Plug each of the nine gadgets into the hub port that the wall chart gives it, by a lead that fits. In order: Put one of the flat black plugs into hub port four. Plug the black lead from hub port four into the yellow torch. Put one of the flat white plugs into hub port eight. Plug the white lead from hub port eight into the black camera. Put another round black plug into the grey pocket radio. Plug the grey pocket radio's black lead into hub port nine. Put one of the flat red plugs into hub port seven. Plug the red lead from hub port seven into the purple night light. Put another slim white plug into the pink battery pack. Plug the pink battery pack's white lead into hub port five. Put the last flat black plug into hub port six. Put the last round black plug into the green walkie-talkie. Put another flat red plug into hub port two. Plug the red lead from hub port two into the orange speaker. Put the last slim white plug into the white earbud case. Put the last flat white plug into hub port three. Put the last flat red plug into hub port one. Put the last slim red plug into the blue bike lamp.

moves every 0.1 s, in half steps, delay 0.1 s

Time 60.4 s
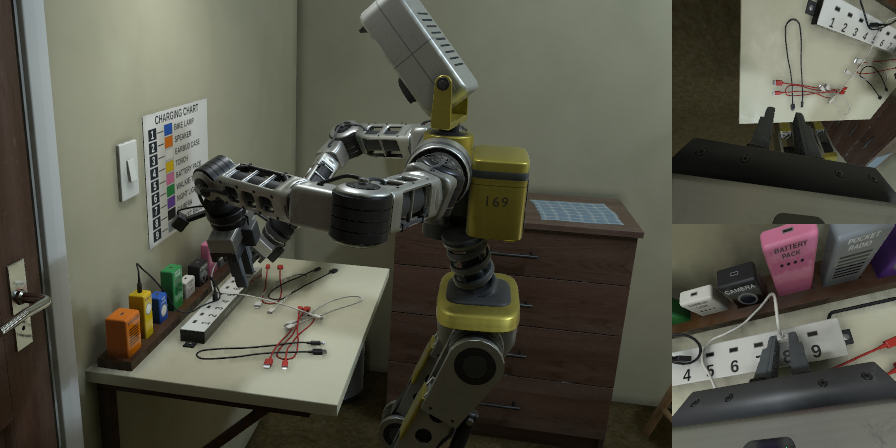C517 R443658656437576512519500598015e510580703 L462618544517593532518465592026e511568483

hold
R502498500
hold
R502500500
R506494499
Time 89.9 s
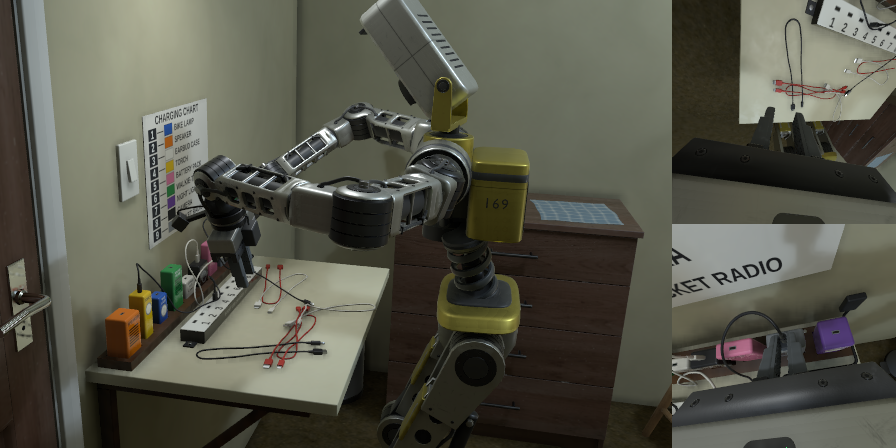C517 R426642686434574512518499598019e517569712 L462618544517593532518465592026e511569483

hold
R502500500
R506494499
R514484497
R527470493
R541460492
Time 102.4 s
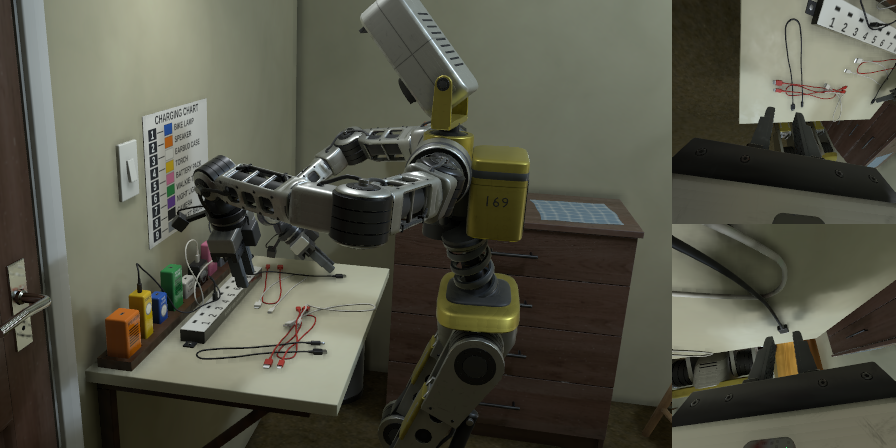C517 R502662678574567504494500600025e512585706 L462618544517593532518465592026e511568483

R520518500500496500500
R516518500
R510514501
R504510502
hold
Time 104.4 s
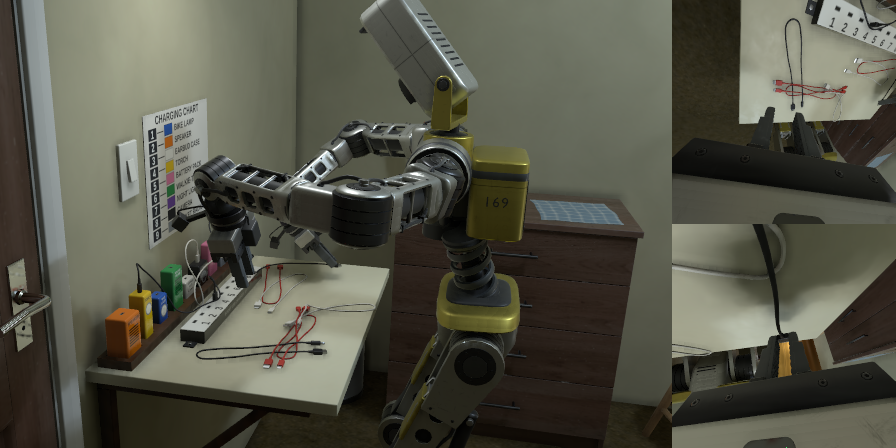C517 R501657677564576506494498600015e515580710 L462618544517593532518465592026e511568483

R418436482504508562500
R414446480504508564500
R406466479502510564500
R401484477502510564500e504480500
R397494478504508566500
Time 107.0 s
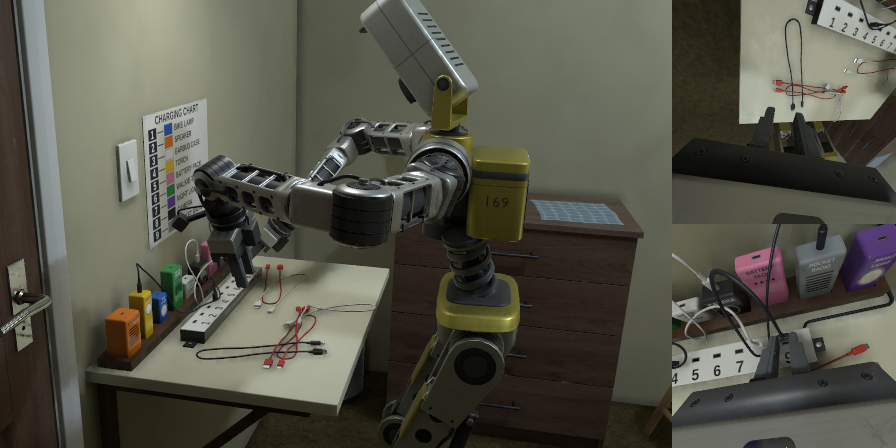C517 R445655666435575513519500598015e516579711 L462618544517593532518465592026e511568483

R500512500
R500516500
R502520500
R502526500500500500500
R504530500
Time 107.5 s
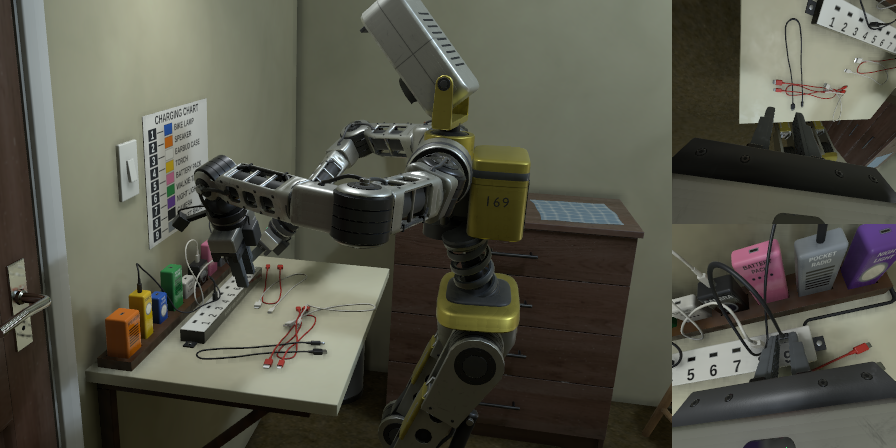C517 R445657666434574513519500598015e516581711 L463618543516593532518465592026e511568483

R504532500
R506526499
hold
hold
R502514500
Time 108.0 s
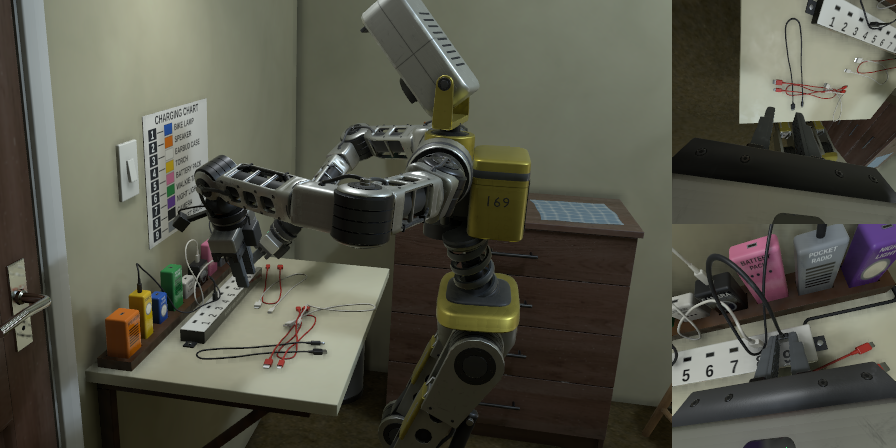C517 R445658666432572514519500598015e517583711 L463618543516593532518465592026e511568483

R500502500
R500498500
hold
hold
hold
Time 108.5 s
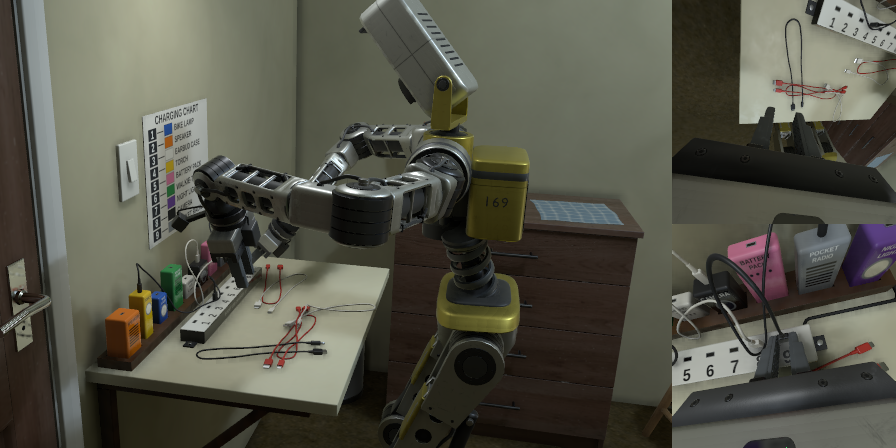C517 R445658666435575513519500598015e517582711 L462618544517593532518465592026e511568483

hold
R500498500500500500510
hold
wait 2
R504498500
R510490499
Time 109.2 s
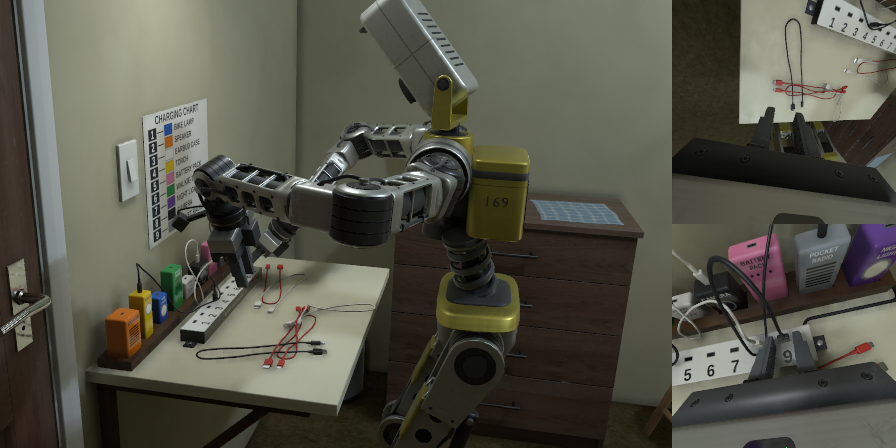C517 R445658666435575513519500598025e517582711 L462618544517593532518465592026e511568483

R520478496
R531466493e511480513
R547458491e516472517
R561452488502500498500
R562458492505494493500
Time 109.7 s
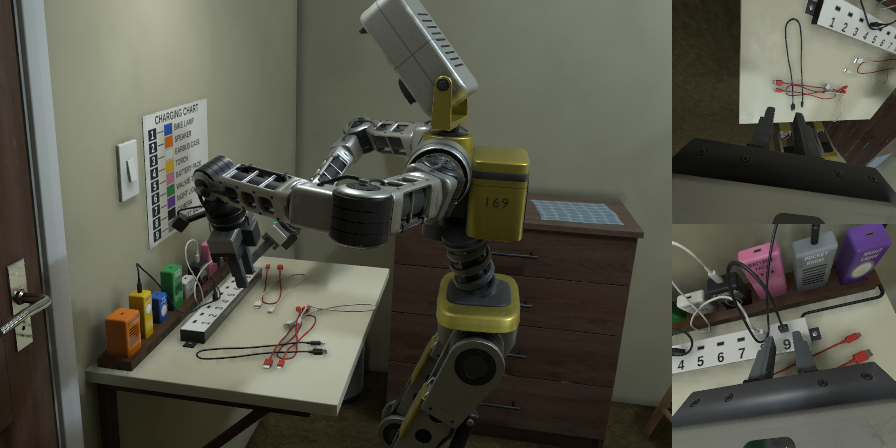C517 R452651665434574513519500598025e519578714 L462618544517593532518465592026e511568483

R548470497513486487500
R531486505522476478503
R517498512529466469500
R508506519533462463500
R504510520533460463500e480458478
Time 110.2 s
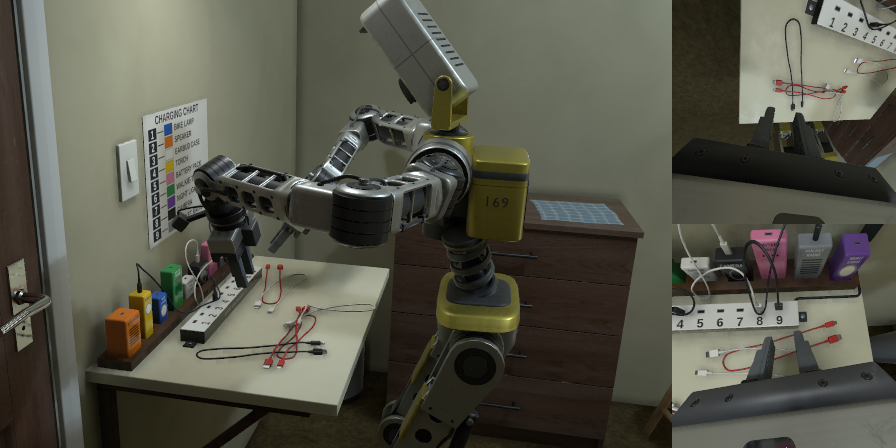C517 R463644665444582514501484599028e522570716 L462618544517593532518465592026e511568483

R504510520533460463500
R506508520533460463500
R506508520535460463503
R504510520535460465500e471494471
R504508518535460465500e473506474
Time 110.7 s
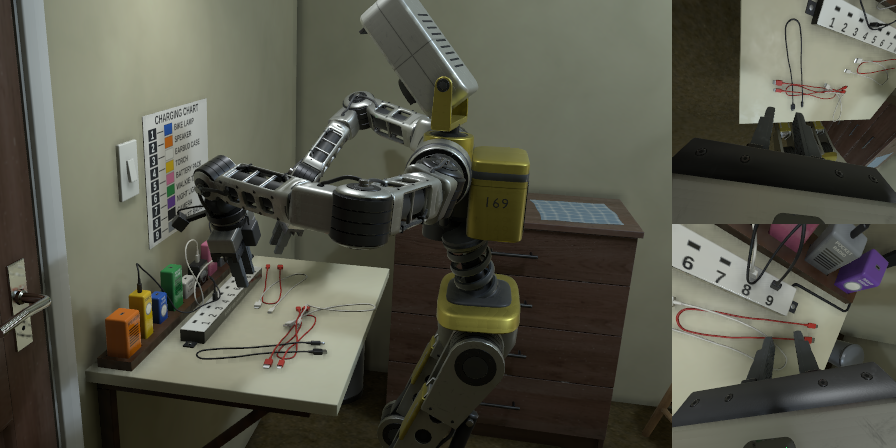C517 R464647670467591525457462582029e516561710 L462618544517593532518465592026e511568483

R506510520533460463500
R506510520533460463500
R504508520535460465500e470506463
R506508520535460465500e473518466
R506510520535460463500e475522468
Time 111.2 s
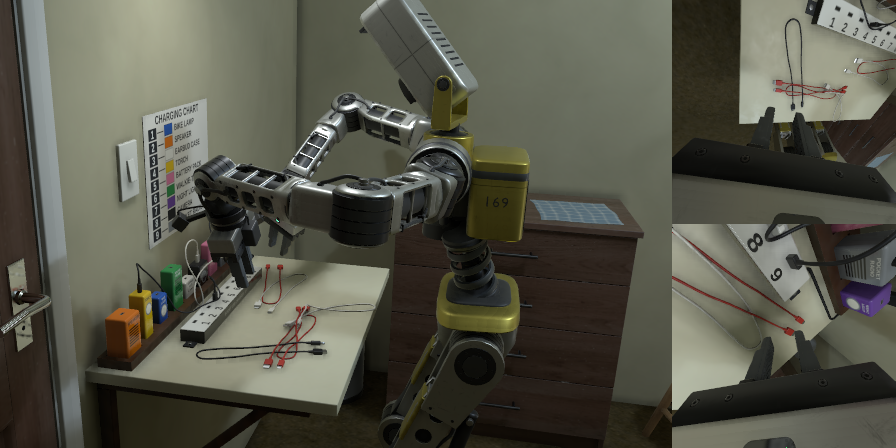C517 R465649675485588544420463546031e509562701 L462618544517593532518465592026e511568483

R504510520533460463500e479528474
R504508520533460465500e481524474
R506510520533460467500
R504514520531464467500
R502524520524472474500e488534481 Le500498500
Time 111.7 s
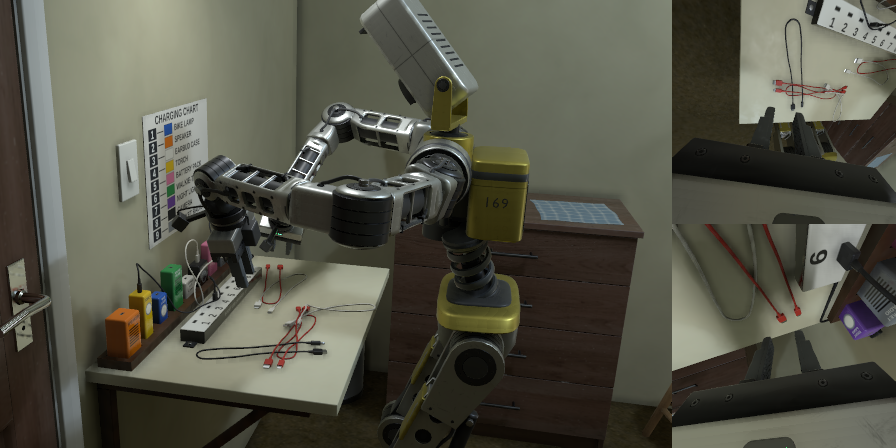C517 R467651681492575566401486504031e503568694 L462618544517593532518465592026e511568483

R502538518515482485500e496544496
R502542516507490493500e500540500
R499532510504496498500e500532498
R499520506e502520502
Re502510504
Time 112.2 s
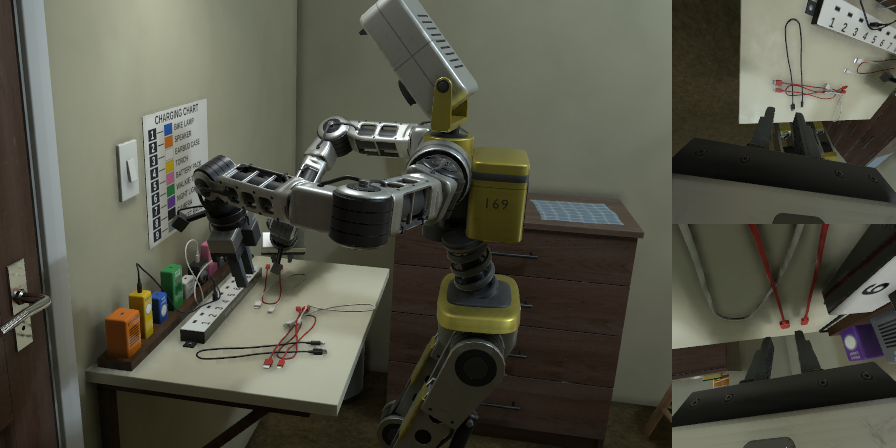C517 R467660685491567574401500488031e502577691 L462618544517593532518465592026e511568483

hold
hold
hold
hold
R498502504500502500497
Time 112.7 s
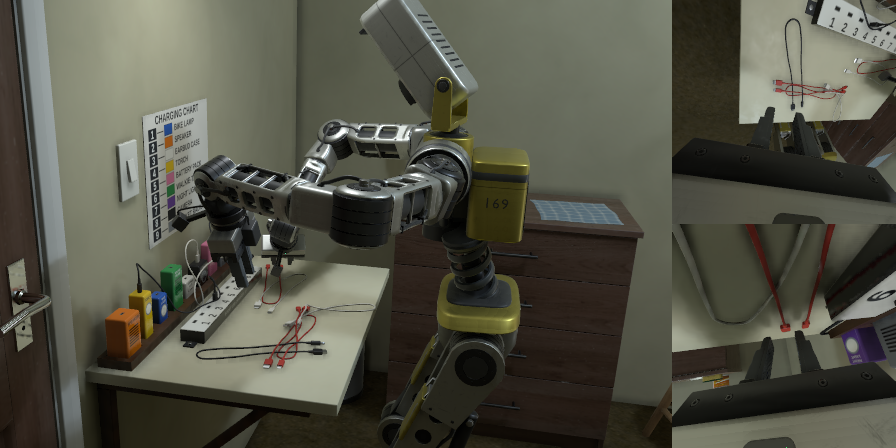C517 R467661685491567574401500488031e502578692 L462618544517593532518465592026e511568483

R495506511500504500494
R494512519500506500500
R494514523500506500500e507516509
R496518524e507518509
R498518520e507514509
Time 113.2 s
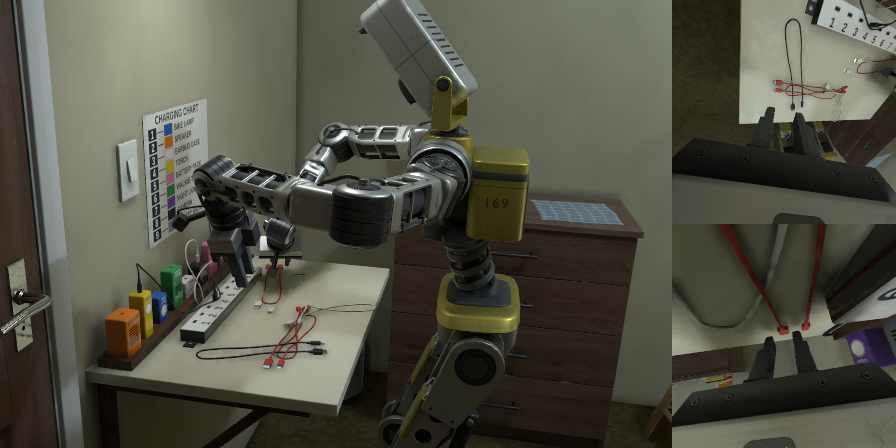C517 R466663689494567574400500492025e502580692 L462618544517593532518465592026e511568483

R499516512e505516506
R498510504e507514507
hold
R500502502
hold
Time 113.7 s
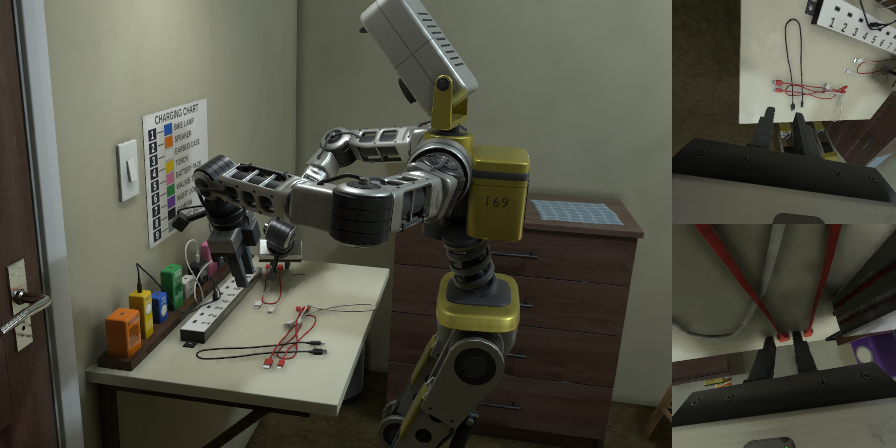C517 R466666692494567574400500492025e504584694 L462618544517593532518465592026e511568483

R500500500500502500475
R500500500
hold
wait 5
R500490500
R500478498498500500500
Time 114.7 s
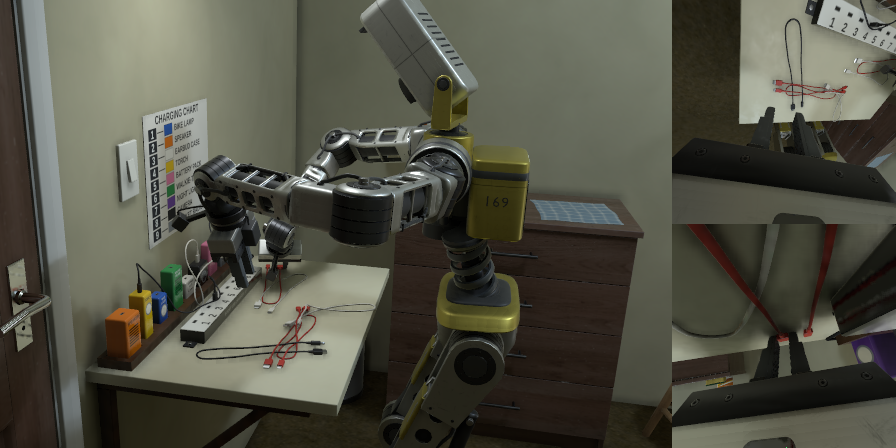C517 R466666692495567574400500493015e504584694 L462618544517593532518465592026e511568483

R499460494496510500500
R499444490492522501500
R494428480488536503500
R495420472484550504500
R493418469480558504500
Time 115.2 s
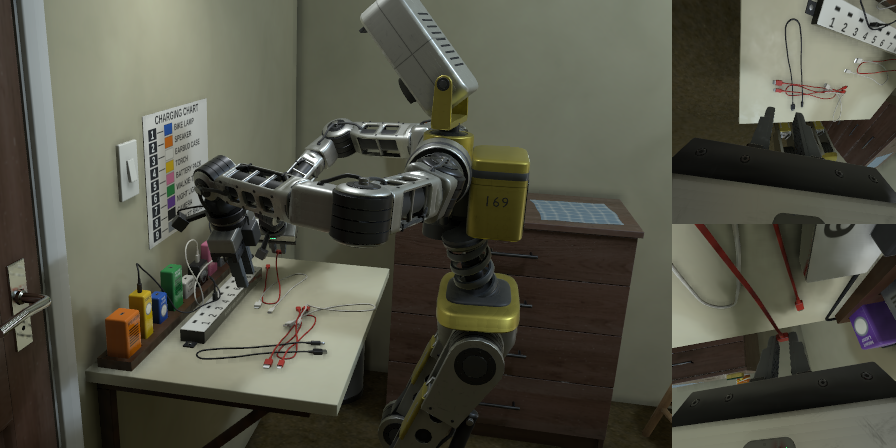C517 R465652688507572569401498512015e504578696 L462618544517593532518465592026e511568483

R493418469478558504500e495456490 Le500500500
R495418468481558508500e493444487
R495416466483560512500e497440488
R495418466483560514500e504446496
R493418469483558514500e508444497
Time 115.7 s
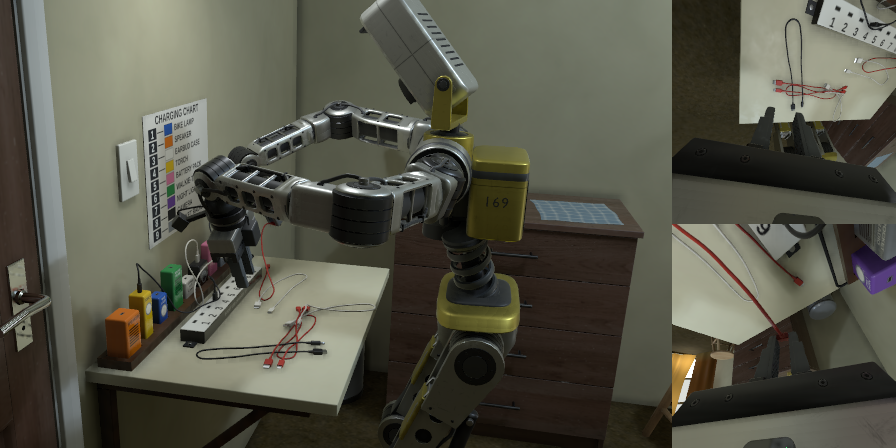C517 R463630680533584543422498562015e503566694 L462618544517593532518465592026e511568483

R493418469485558513500e510454501
R493418467487560515500e515462507
R495420466490560519500e517464512
R495418468494558519500e519460510
R495418468496558520500
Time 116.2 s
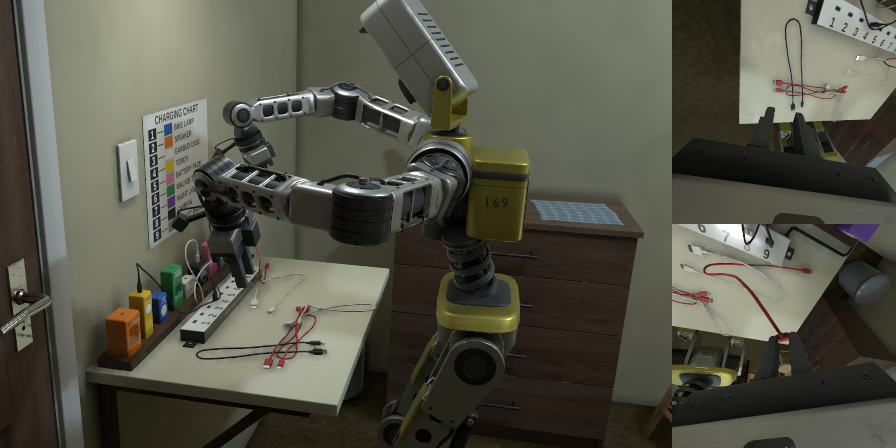C517 R462608671534593514466499594015e507554695 L462618544517593532518465592026e511568483

R493418469496560520500
R493418467498560520500
R493418467500560520500
R495418466504558520500e526450494
R495418468506558520500e525446488
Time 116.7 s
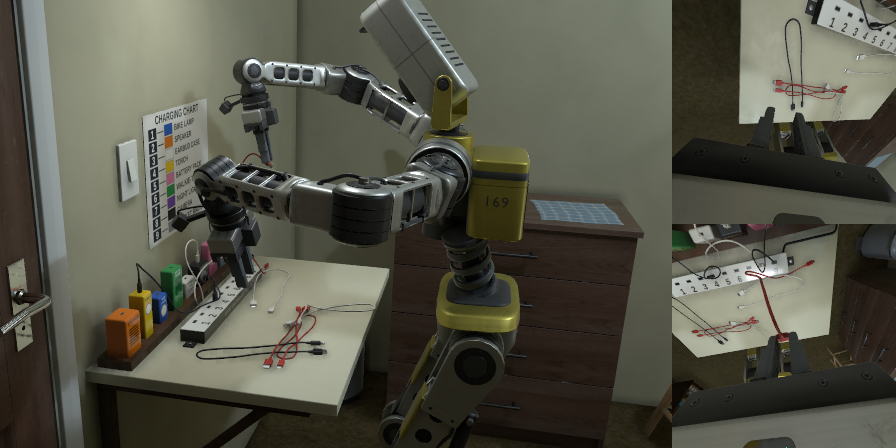C517 R460586662519598497520499598015e512543697 L462618544517593532518465592026e511568483

R501420468508560519500e527448485
R511426469508560519500e531450487
R533436471512560517500
R554446475513560515500
R566452478515560515500
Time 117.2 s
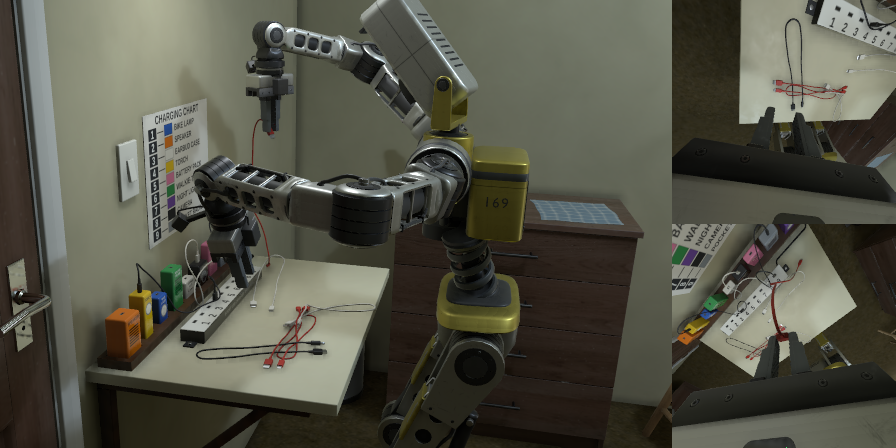C517 R464567654500600501569499573015e520529694 L462618544517593532518465592026e511568483

R572454479517560512500
R574456479519560510500e552446477
R576456477519560508500e549446465
R576456477520560504500e544450458
R570458479518556502500
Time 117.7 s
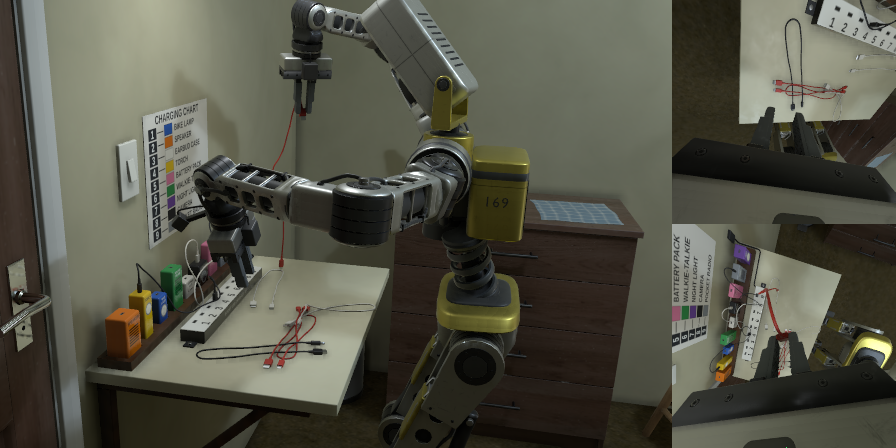C517 R484554648495598520597500526015e534515690 L462618544517593532518465592026e511568483

R543474488512536501500
hold
R500500500500502500500
hold
R500500500500500500500
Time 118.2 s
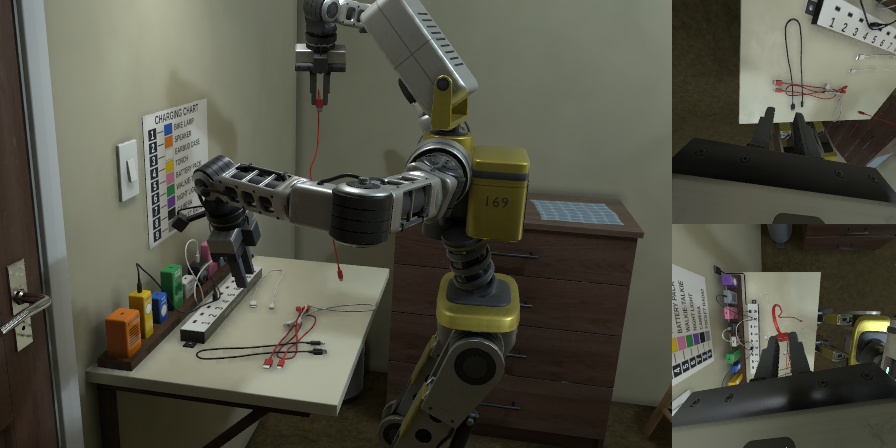C517 R491550646499596528600499504015e539510684 L462618544517593532518465592026e511568483

hold
hold
hold
hold
hold
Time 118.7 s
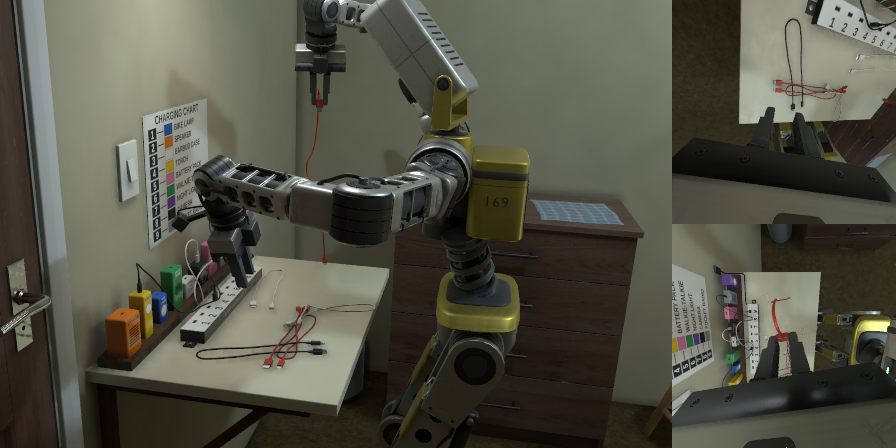C517 R491550646499596528600499504015e539510684 L462618544517593532518465592026e511568483

R513508493506516501500
R521524484510528501500
R502558482508522501500
R476594484504510500500e469512489
R461618488500504500500e455520488
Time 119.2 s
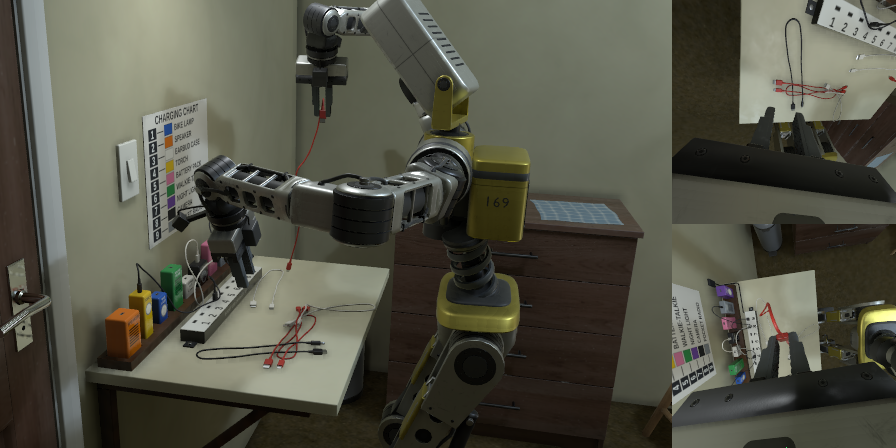C517 R493559643503594533600500490015e538509681 L462618543517593532518465592026e511568483

R457622488500498502500
R453620490502488504500
R449618495504476504500
R444616501507460505500e448536485
R440612506509446509500
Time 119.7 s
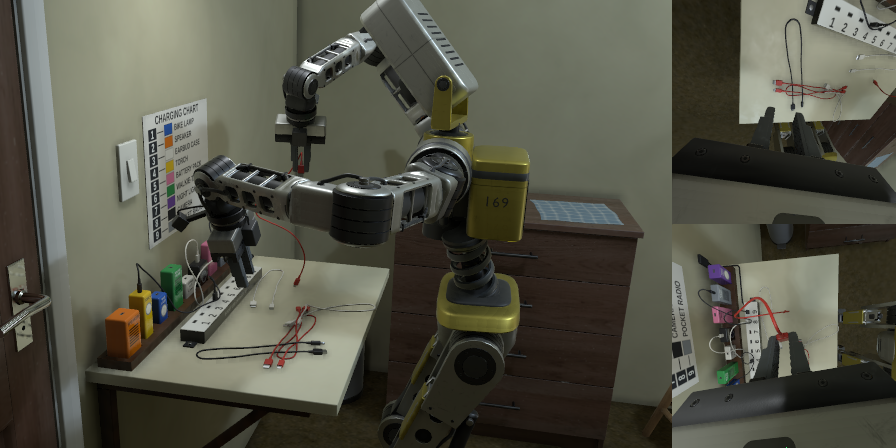C517 R480591641498593535600502501015e524517677 L462618544517593532518465592026e511568483

R436608508511438511500
R436606508513438511500
R436608508513438511500
R436608506513436511500e450566505
R434606508513436511500e447596533
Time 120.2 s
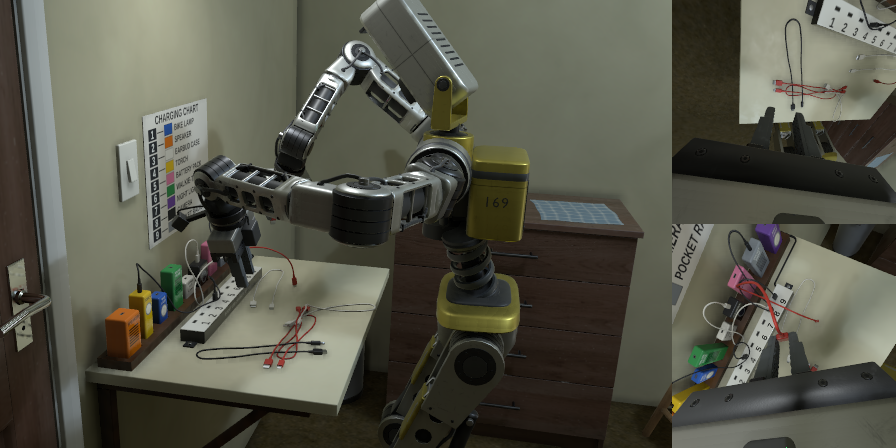C517 R464620643470588537584506554015e511528674 L462618544517593532518465592026e511568483

R434604508511438511500e453618551
R435592510511438511500e469618557
R437576510513438511500e488602559
R441558512513442511500e499588552
R449546513511450511500e506572546
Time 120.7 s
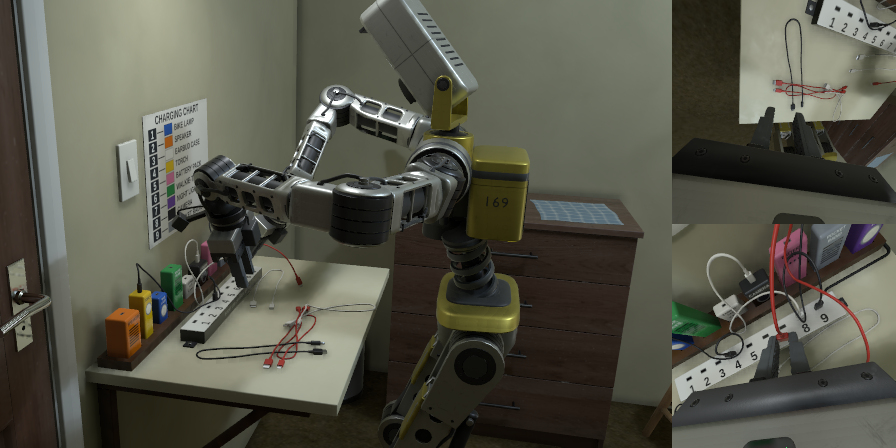C517 R448645645446581522542504591015e501556685 L462618544517593532518465592026e511568483

R463540512507464507500e510564539
R477536508504478504500e509554527
R488528505
R496518502
R498508500500500502500
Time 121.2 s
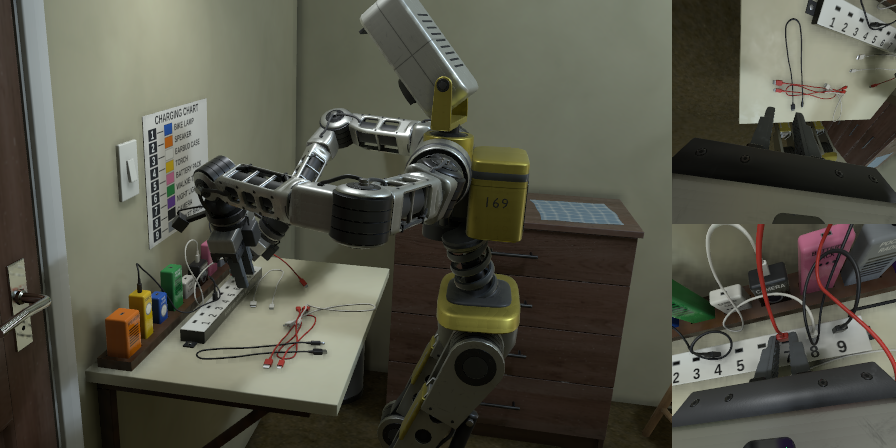C517 R441655646439578512519501598015e503571693 L462618544517593532518465592026e511568483

hold
hold
hold
hold
hold
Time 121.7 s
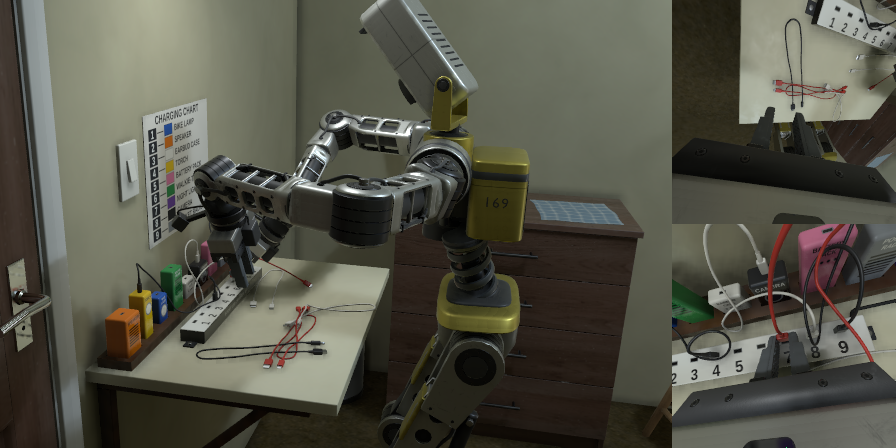C517 R441655646438578512519501598015e502572693 L462618544517593532518465592026e511568483

hold
hold
hold
hold
hold
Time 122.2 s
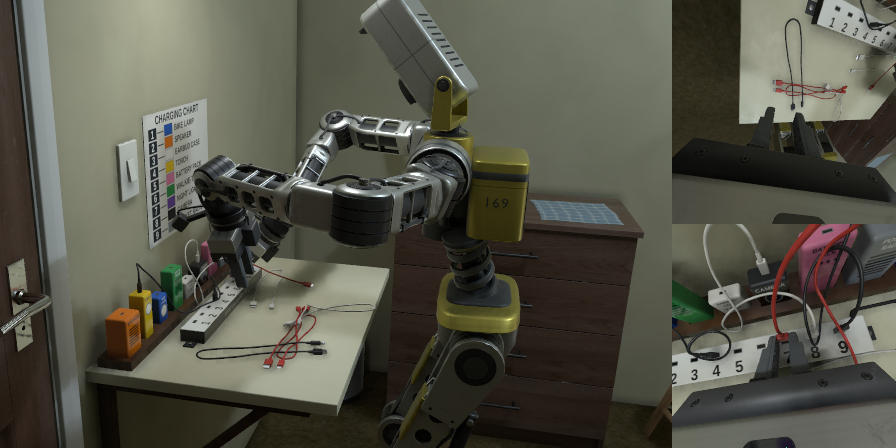C517 R441655646438578512519501598015e502572693 L462618544517593532518465592026e511568483

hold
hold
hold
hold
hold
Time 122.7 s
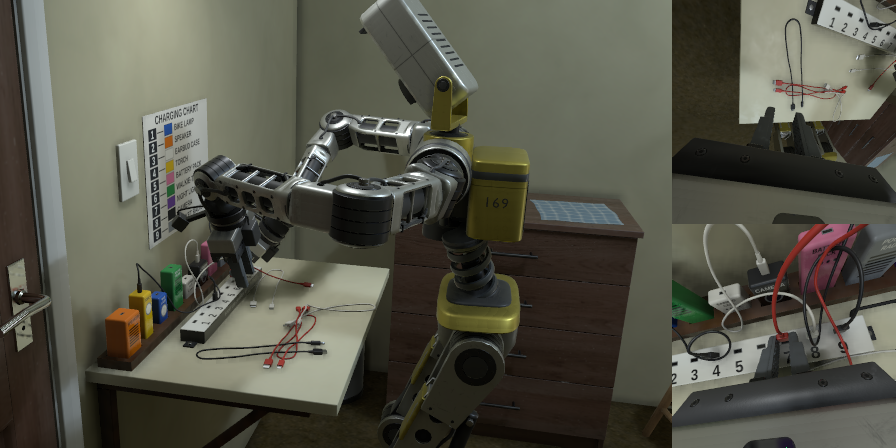C517 R441655646438578512519501598015e502572693 L462618544517593532518465592026e511568483

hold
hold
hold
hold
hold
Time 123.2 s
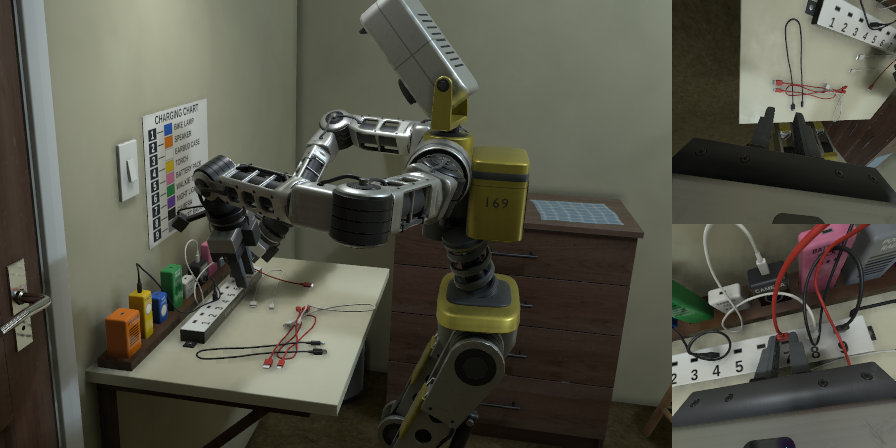C517 R441655646438578512519501598015e502572693 L462618544517593532518465592026e511568483

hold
R502502500
R502504498
R502508500502500502500
R500512500
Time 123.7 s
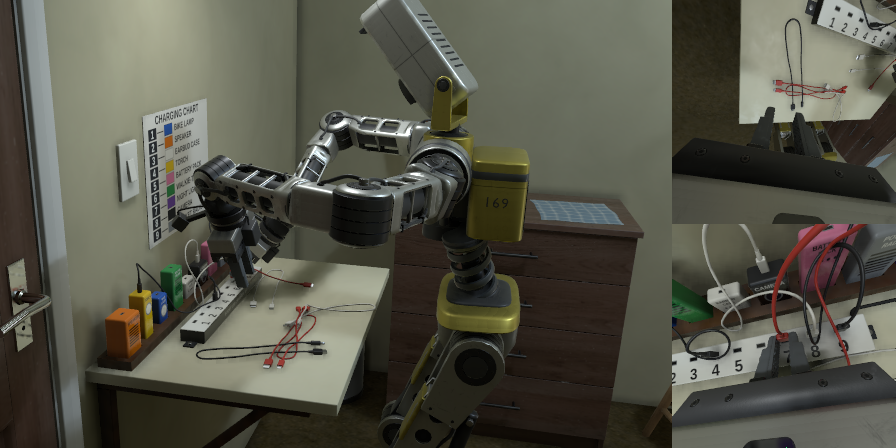C517 R441656646438578512519501598015e502572693 L462618544517593532518465592026e511568483

R500516500500500500500
R500522500
R502526500
R504530500
R504530500
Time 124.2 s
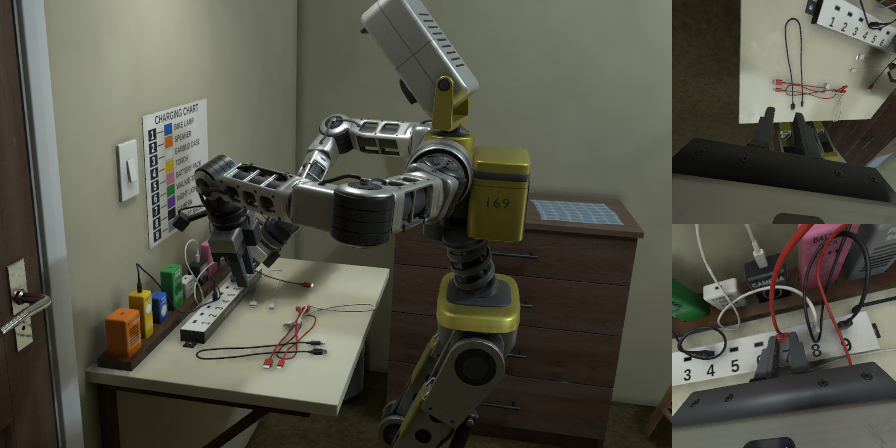C517 R441659646437576513520500598015e502575692 L463618544516593532518465592026e511568483

R504528500
hold
R504526500
R502514500
R500502500
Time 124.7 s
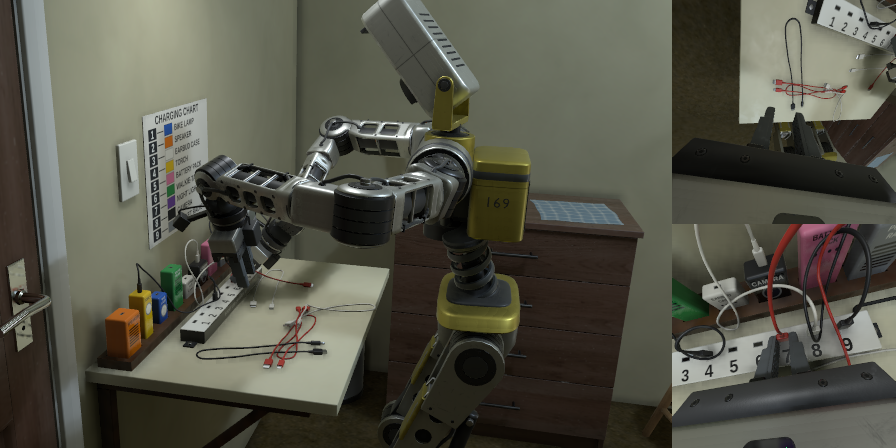C517 R441659646436575513520500598015e502576692 L463618543516593532518465592026e511568483

R498500500
hold
hold
hold
hold
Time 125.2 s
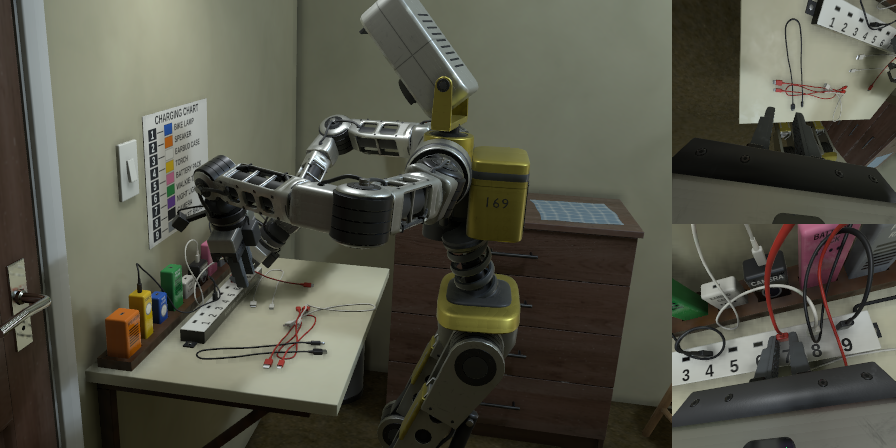C517 R441659646438577512519500598015e502575693 L462618544517593532518465592026e511568483

hold
hold
hold
hold
hold
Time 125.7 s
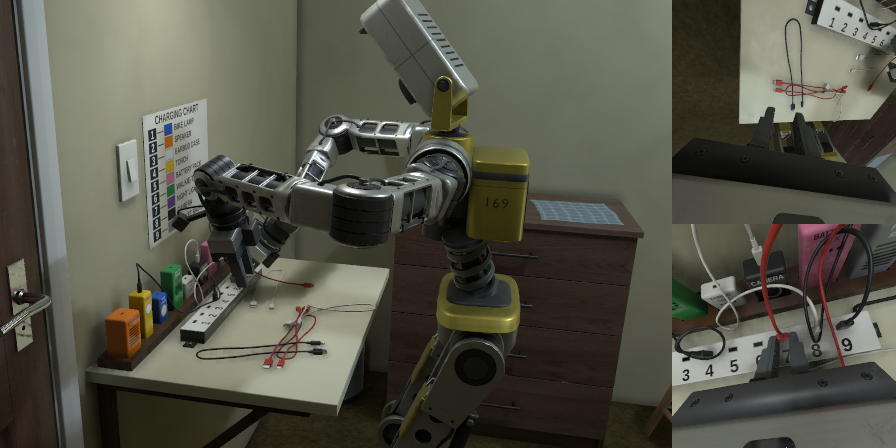C517 R441659646438577512519500598015e502575693 L462618544517593532518465592026e511568483

hold
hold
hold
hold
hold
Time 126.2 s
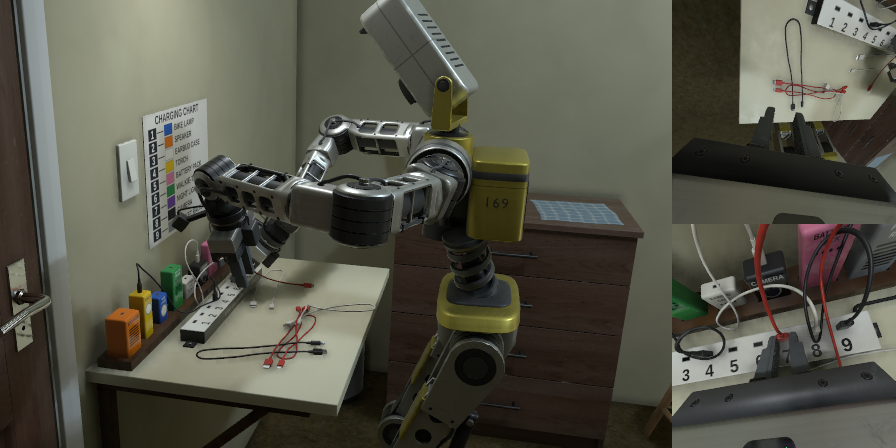C517 R441659646438577512519500598015e502575693 L462618544517593532518465592026e511568483

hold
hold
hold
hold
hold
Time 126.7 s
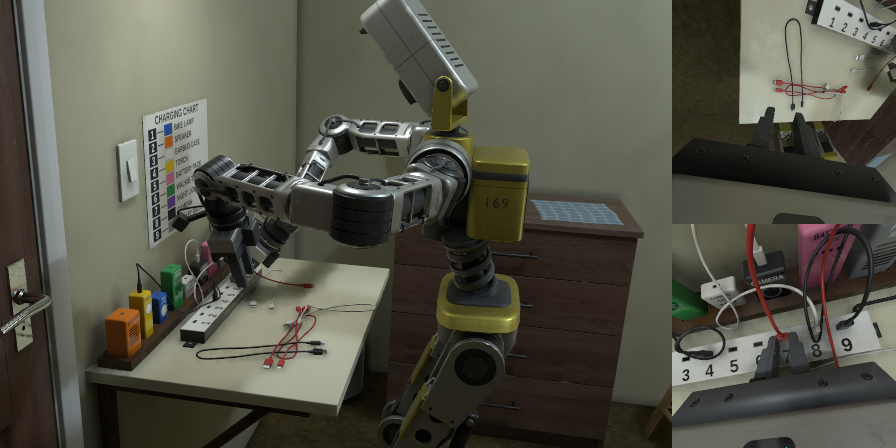C517 R441659646438577512519500598015e502575693 L462618544517593532518465592026e511568483

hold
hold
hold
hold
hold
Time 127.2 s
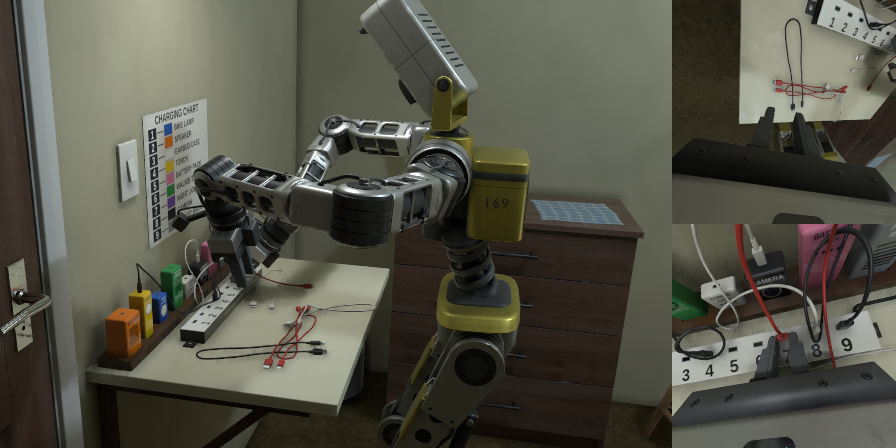C517 R441659646438577512519500598015e502575693 L462618544517593532518465592026e511568483

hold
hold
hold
R500500500500500500510
hold
R500500500
